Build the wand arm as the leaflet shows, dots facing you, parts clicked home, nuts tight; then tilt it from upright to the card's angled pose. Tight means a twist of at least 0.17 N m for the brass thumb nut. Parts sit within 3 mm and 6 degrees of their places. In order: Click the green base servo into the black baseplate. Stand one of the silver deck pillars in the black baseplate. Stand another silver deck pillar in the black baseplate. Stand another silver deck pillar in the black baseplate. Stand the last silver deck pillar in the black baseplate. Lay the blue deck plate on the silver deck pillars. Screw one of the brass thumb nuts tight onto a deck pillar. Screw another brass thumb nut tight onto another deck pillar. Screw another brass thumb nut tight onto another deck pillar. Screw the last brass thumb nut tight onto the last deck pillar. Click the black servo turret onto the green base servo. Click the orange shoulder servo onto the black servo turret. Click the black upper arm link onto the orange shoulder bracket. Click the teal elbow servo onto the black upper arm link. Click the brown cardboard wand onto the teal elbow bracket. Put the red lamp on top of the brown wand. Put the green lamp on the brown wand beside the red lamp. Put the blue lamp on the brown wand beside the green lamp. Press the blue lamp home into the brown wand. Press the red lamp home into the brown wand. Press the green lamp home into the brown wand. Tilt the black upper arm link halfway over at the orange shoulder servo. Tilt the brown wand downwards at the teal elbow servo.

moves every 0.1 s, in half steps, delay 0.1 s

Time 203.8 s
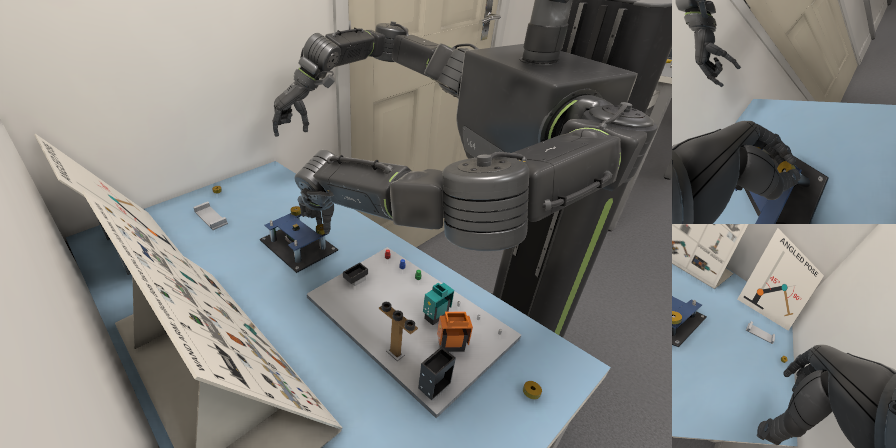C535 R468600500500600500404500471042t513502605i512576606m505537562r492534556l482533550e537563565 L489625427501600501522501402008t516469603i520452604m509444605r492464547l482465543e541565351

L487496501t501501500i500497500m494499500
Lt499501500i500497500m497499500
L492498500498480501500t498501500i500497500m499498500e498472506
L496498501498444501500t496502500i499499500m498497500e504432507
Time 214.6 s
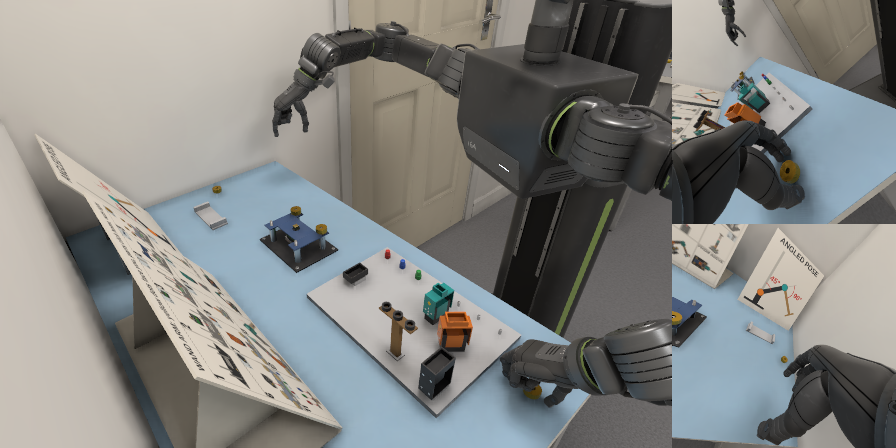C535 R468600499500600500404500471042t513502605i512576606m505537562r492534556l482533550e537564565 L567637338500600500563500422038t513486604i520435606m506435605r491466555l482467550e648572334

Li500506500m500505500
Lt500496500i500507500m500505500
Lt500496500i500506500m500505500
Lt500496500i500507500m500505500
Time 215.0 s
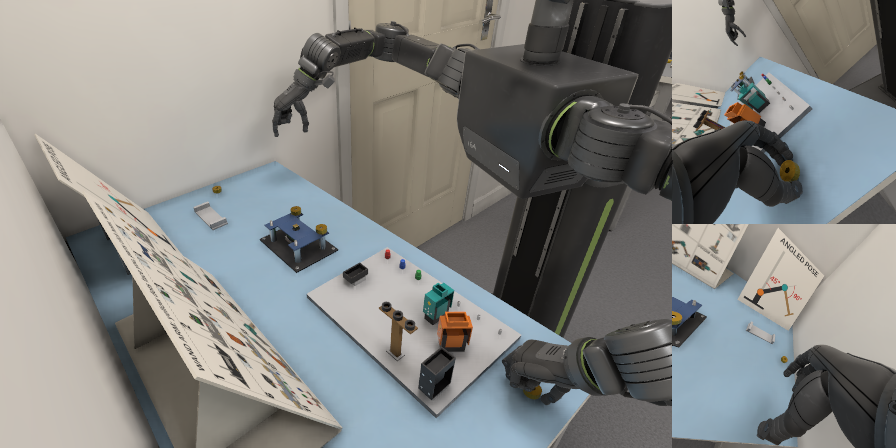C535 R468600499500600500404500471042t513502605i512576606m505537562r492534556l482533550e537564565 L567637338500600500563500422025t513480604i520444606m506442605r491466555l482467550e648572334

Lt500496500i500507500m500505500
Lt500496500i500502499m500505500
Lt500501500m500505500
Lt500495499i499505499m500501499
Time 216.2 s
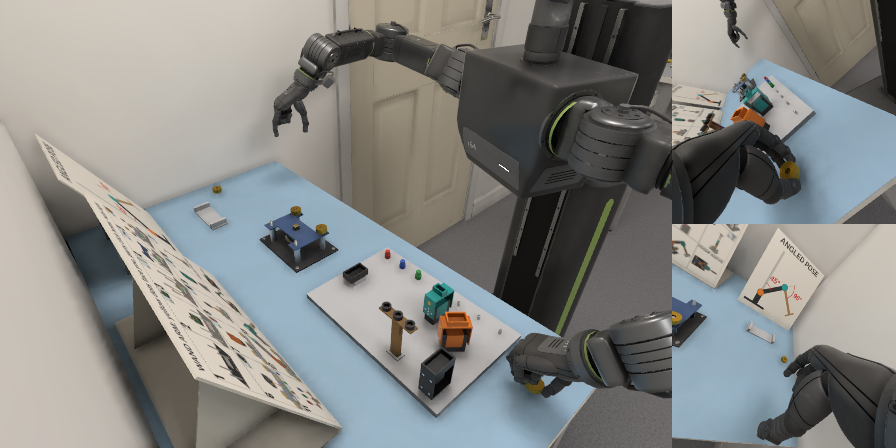C535 R468600499500600500404500471042t513502605i512576606m505537562r492534556l482533550e537564565 L567633338500600500563500422017t512478605i521449606m506447605r492466551l482467546e649572334

L474406526500496500500t502486496r500500498e495506496
L454398545500488500500t502485496i498509497m499506498e479502486
L432404564502478501500t502484495r500499498l500499498
L418418579502470501500
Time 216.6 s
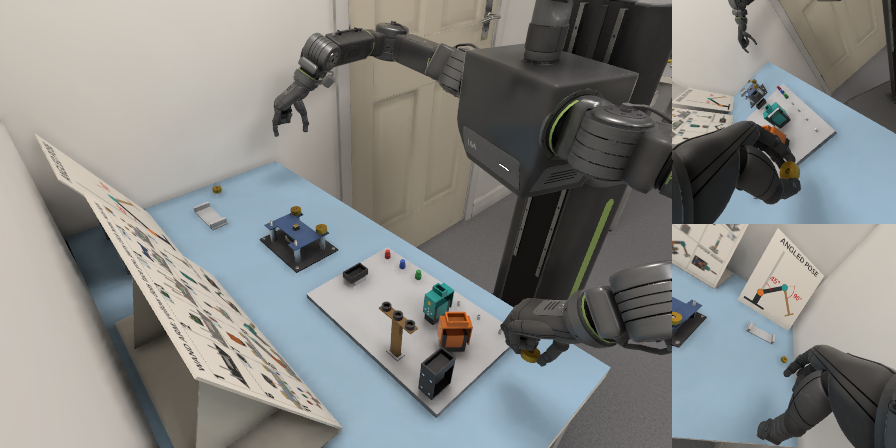C535 R468600499500600500404500471042t513502605i512576606m505537562r492534556l482533550e537563565 L562618342500600499565499424016t512477604i520449606m505448605r492466549l482467544e648572334

L406434590501466502500
L401446595501464502500
L395456599501464502500
L395464601501462502500i498510496r500499499l500499500
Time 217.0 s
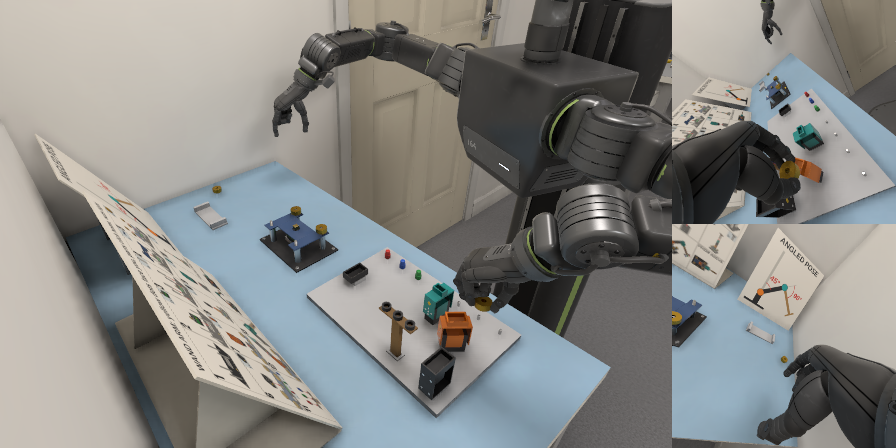C535 R468600499500600500404500471042t513502605i512576606m505537562r492534556l482533550e537563565 L547607356501600499578499438016t512477604i520449606m505447605r492465548l482466543e638570328

L392472603501462502500
L392478603501462504500
L390482604501462504500
L390486604501462504500e315476502
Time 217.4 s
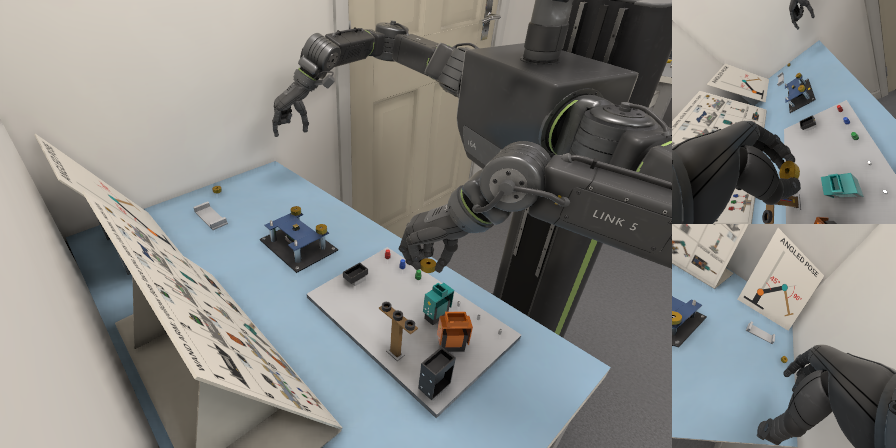C535 R468600499500600500404500471042t513502605i512576606m505537562r492534556l482533550e537563565 L529603372501600499590499456016t512477604i520449606m505448605r492464547l481465543e614567320

L390490604501462502500
L390494604501462502500
L392498605501462504500
L392502605501462504500e330460579
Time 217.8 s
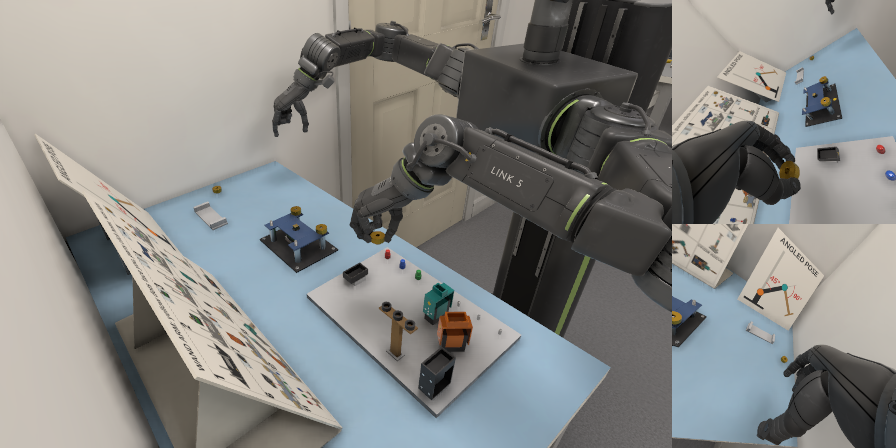C535 R467600500500600500404500471042t513502605i512576606m505537562r492534556l482533550e537563565 L511601388501600500597499475016t512477604i520449606m505448605r492464547l481465543e584563322

L392506605499462504500e345440594
L392510603499462502500e361418611
L391512600499462502500e373422626
L391516598499462504500e387436637
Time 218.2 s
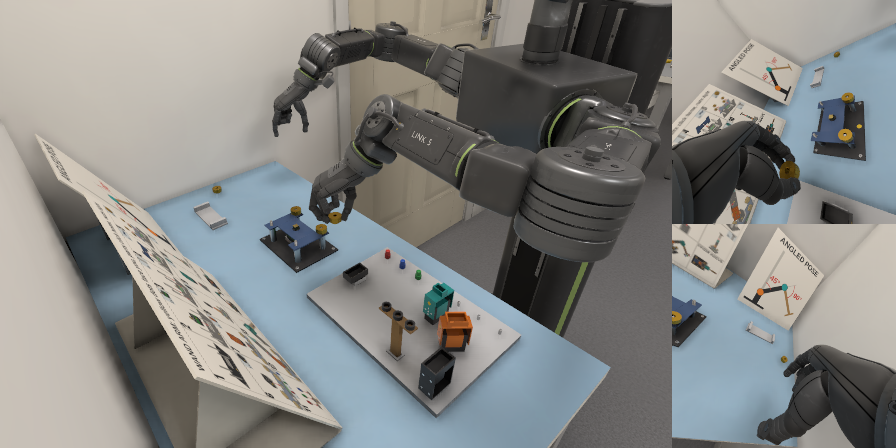C535 R467600500500600500404500471042t513502605i512576606m505537562r492534556l482533550e537563565 L493603405501600500600499496016t512477604i520449606m505448605r492464547l481465543e558555336

L392520596499462504500e396454648
L392526596499462504500e408478651
L394532597499462504500
L396542596499462504500
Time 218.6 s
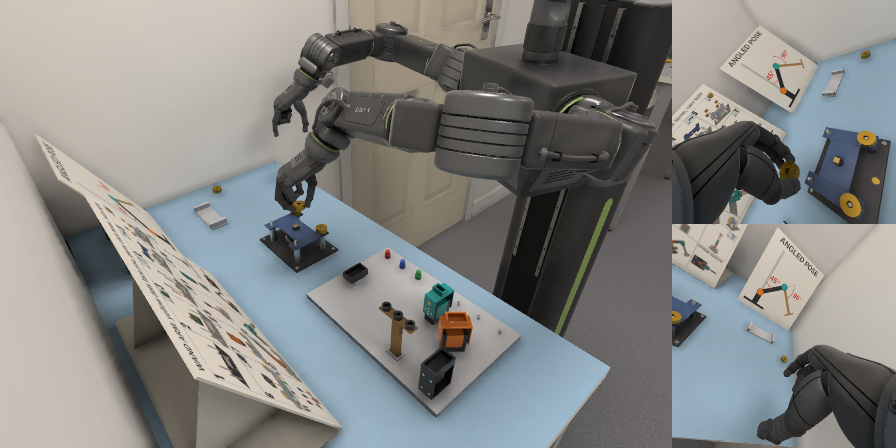C535 R467600500500600500404500471042t513502605i512576606m505537562r492534556l482533550e537563565 L476606421501600500598499517016t512477604i520449606m505448605r492464547l481465543e540546359

L410550583499464504500
L433554562499468504500e456566612
L460550539499476504500e474564572
L481542517e483558539
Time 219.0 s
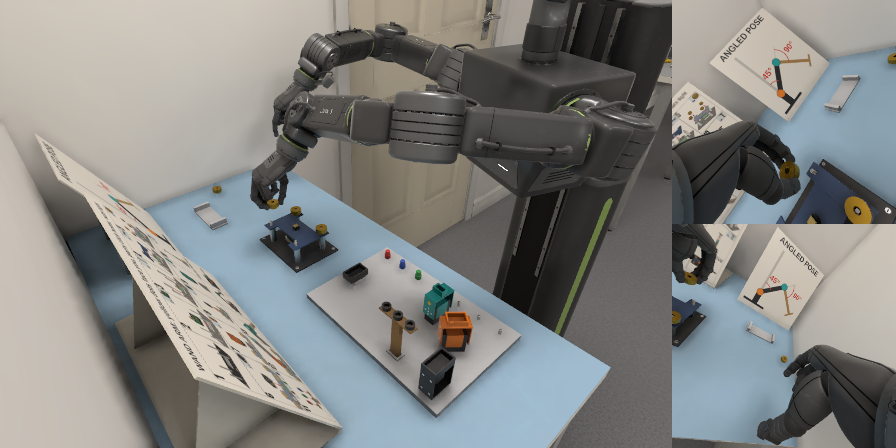C535 R467600500500600500404500471042t513502605i512576606m505537562r492534556l482533550e537563565 L461614434500600500593500536016t512477604i520449606m505448605r492464547l481465543e530553381

L493534504e492544514
L499524498e495536503
L501516498e498526499
L502508499
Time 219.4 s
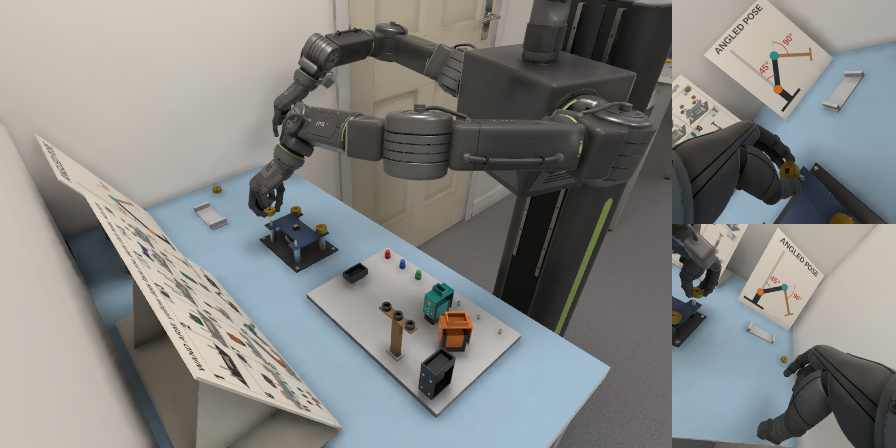C535 R468600500500600500404500471042t513502605i512576606m505537562r492534556l482533550e537563565 L460619436500600499592501540016t512477604i520449606m505448605r492464547l481465543e528561386

hold
hold
L502500499
hold
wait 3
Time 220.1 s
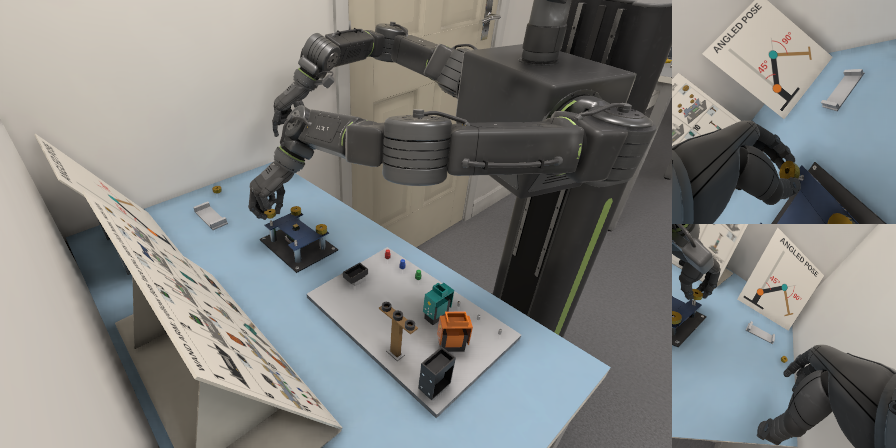C535 R467600500500600500404500471042t513502605i512576606m505537562r492534556l482533550e537564565 L460620436499600499592501540016t512477604i520449606m505448605r492464547l481465543e527563385

L505498497
hold
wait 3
L501500498502498501500
L499502498e501516498
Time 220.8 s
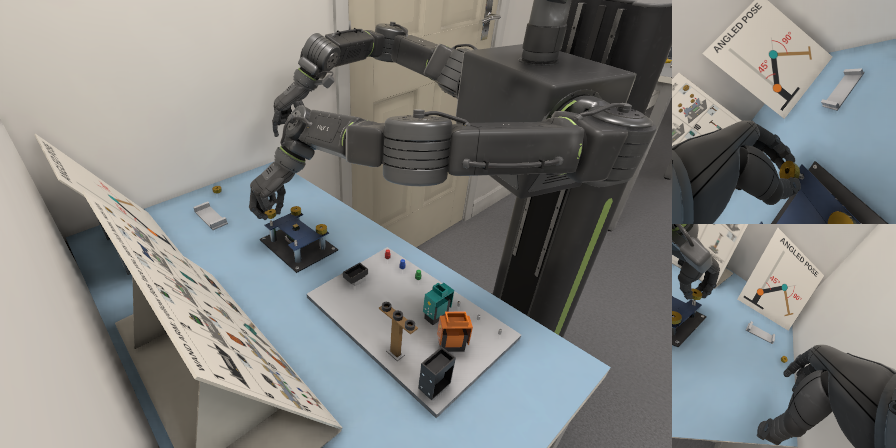C535 R467600500500600500404500471042t513502605i512576606m505537562r492534556l482533550e537564565 L460620436499600499592501540016t512477604i520449606m505448605r492464547l481465543e527563385

L499506498e498526499
L501510496e499530498
L503514497e498524501
L502518499i498510497m500507497r500499500e499514504
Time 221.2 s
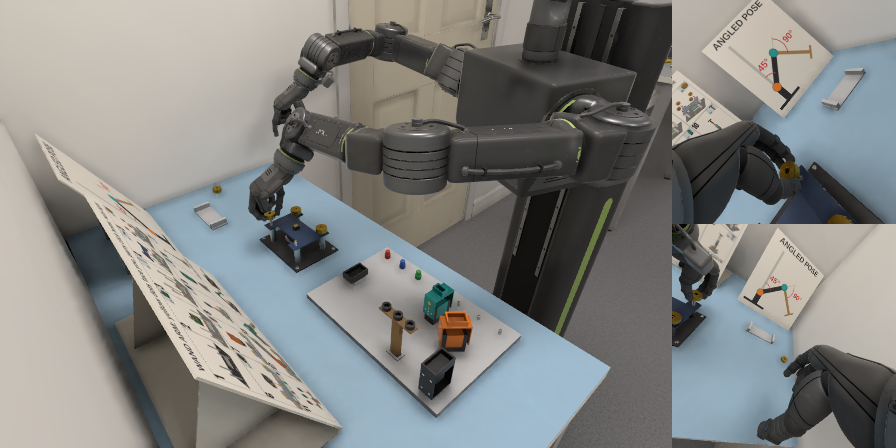C535 R467600500500600500404500471042t513502605i512576606m505537562r492534556l482533550e537563565 L459622435499600500591501541016t512477604i520449606m505448605r492464547l481465543e527566385

L502516499e499514502
L502514501502508501500e501502498
L502510499502546501500e505496468
L502504499500590500500e514502433
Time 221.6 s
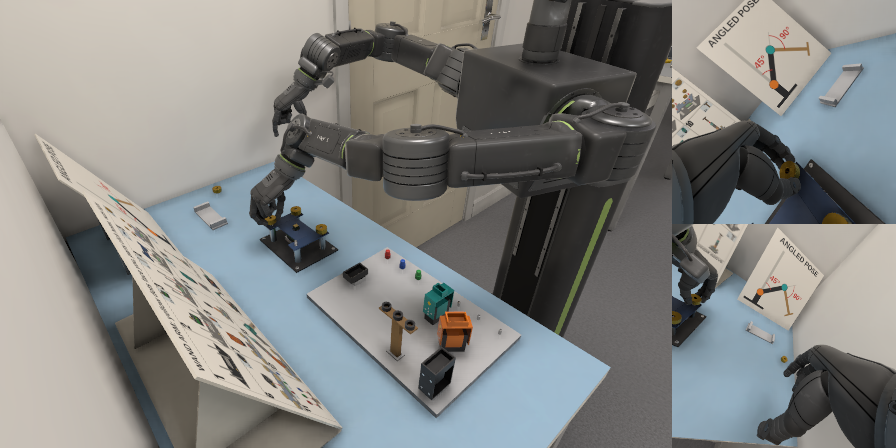C535 R467600500500600500404500471042t513502605i512576606m505537562r492534556l482533550e537563565 L459625436499600500592501539016t512477604i520449606m505448605r492464547l481465543e527568384

L502500499500626500500
L503500497499642502500
L503498497501644502500
L503498497501638504500
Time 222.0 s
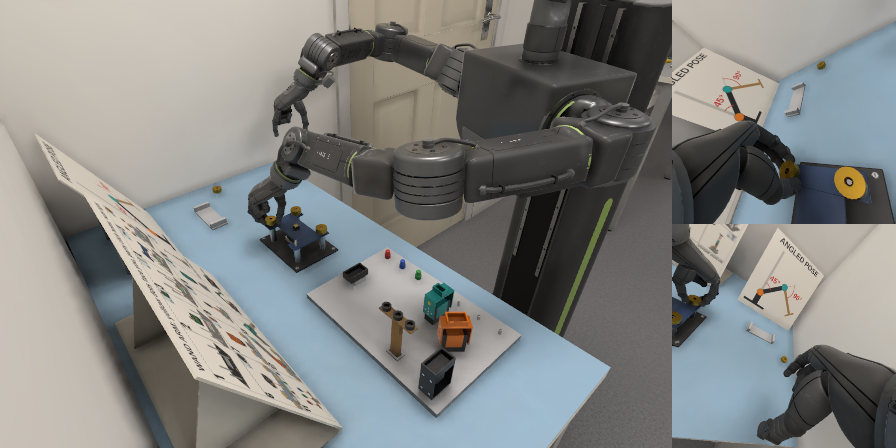C535 R467600500500600500404500471042t513502605i512576606m505537562r492534556l482533550e537563565 L460625436501600500596499473016t513477604i520449606m505448605r492464547l481465543e530568373

L501498498503602505500
L501498498503560503500
L501498498503526503500t499485496
L501498498502508501500
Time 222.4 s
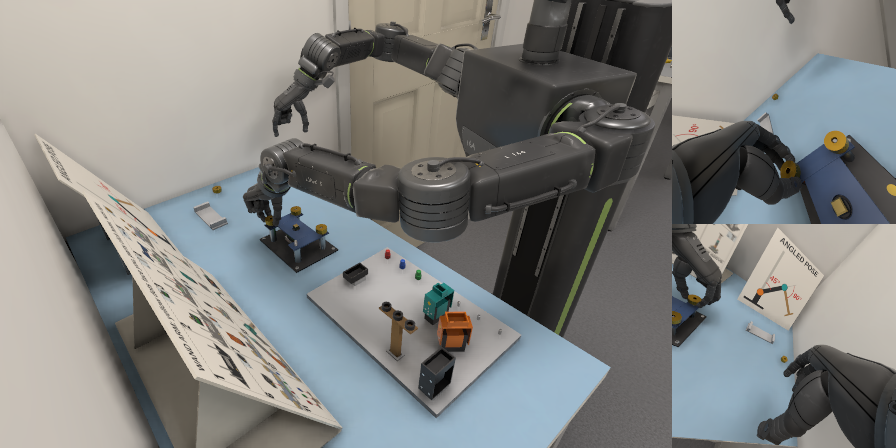C535 R468600500500600500404500471042t513502605i512576606m505537562r492534556l482533550e537563565 L459625436499600501569501428016t514477604i520449606m505448605r492464547l481465543e531574369

hold
hold
L485498494501488498500t499490498i499506498m500503499
L469498493499476498500t500498500i500501500m500501500
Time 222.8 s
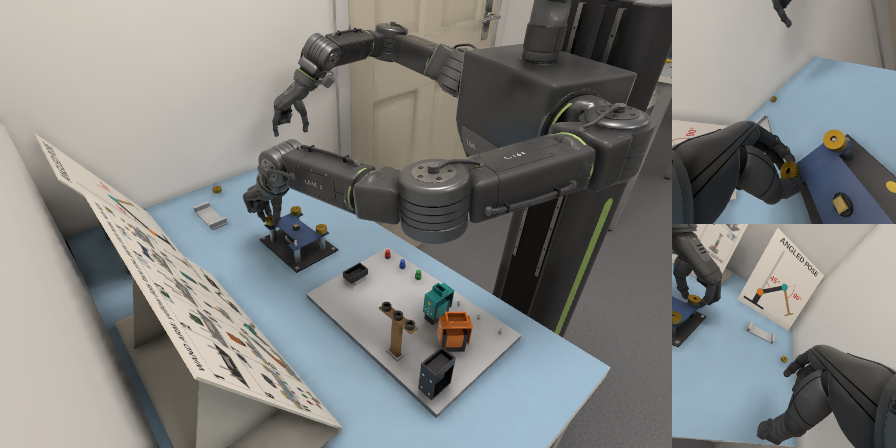C535 R468600500500600500404500471042t513502605i512576606m505537562r492534556l482533550e537563565 L459625436499600501568502426016t514478604i520449606m505449605r492464547l481465543e532575369

L456498500499462498500t500501500i500499500m500499500e484482543
L455498512499454498500i500498500m500496500
L473498530500450500500t500498499i500496500m500496500
L493496540499448502500t501498499i500496500m500496500
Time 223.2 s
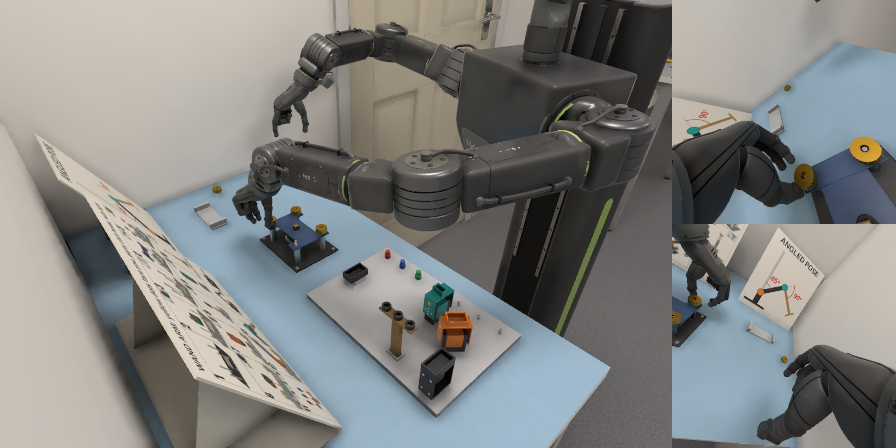C535 R467600499500600500404500471042t513502605i512576606m505537562r492534556l482533550e537564565 L453625436501600500581500441024t512484605i520448606m505448604r492464547l481465543e530573374

L518496532499448502500t504498499
L536496519500448500500t509498500
L545498496500448500500t513503501
L542500475500446500500t511510503
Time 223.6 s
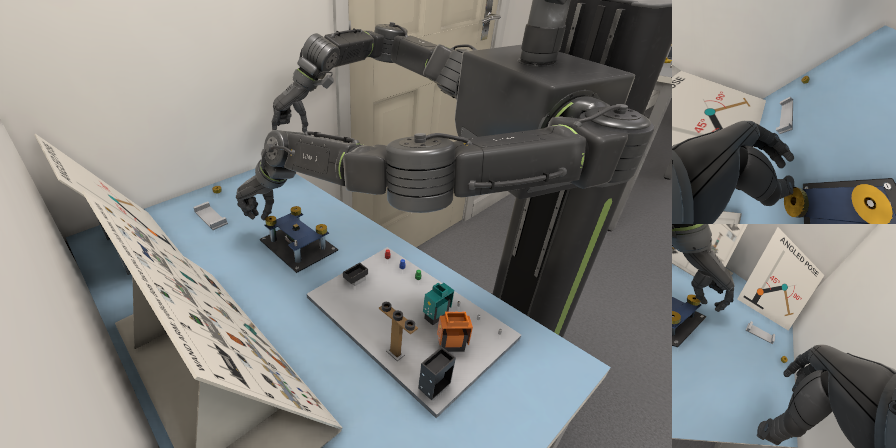C535 R467600500500600500404500471042t513502605i512576606m505537562r492534556l482533550e537564565 L454624440500600500594500466014t511471602i520445606m505445604r492464547l481465543e528568378

L525500455500446500500t505513502
L503498451500448500500t501509501
L483498458500448500500t497503500e496494515
L471498471500450500500t495499500e490498535
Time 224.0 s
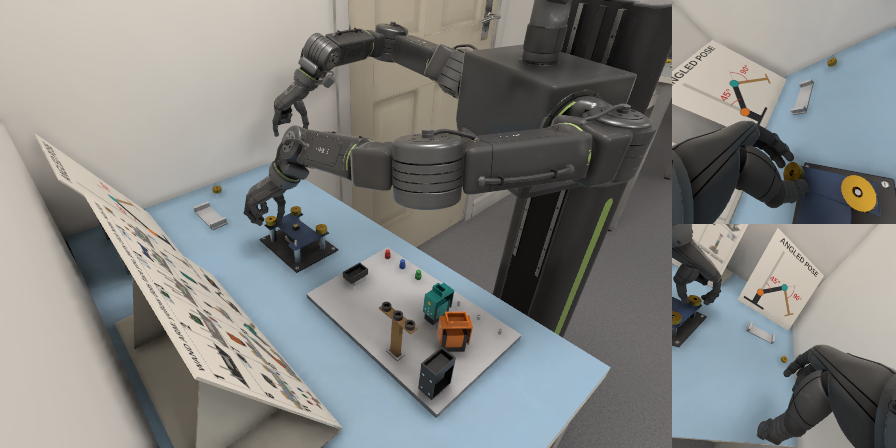C535 R468600500500600500404500471042t513502605i512576606m505537562r492534556l482533550e537564565 L458625434500600501600500495028t519485604i520445606m505444604r492464547l481465543e530566375

L461498489500450500500t494495500e486508556
L462498508500450500500t496492500e484526572
L478500525498450501500t500488499e485532577
L502500536498452501500t506487499e489526570
